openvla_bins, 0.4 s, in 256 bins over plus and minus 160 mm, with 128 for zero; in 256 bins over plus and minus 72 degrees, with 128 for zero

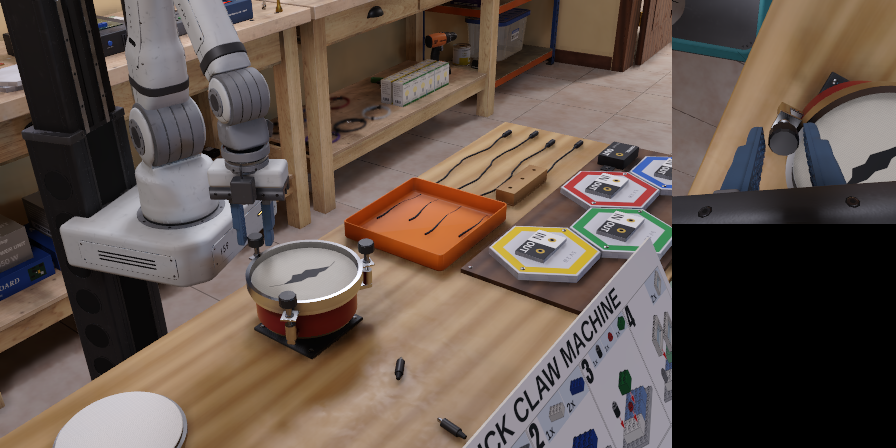R -124 19 1120, 5 88 48, 99 2 -14, 32. Base. Camera 673, -5 -88 -48

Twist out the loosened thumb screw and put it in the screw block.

128 128 128 132 202 169 73 128 128 128
